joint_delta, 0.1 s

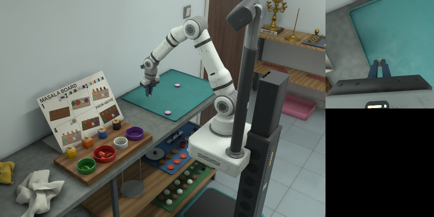R joints -1 27 111 -5 33 19, 584 -1 82, 15 -4 -99, -24 -97 1, 11. Torso joints 494. Base. Camera -557 1335 1043, 52 -68 -52, -79 -61 1

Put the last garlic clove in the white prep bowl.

R427478530493504574499 B500500500
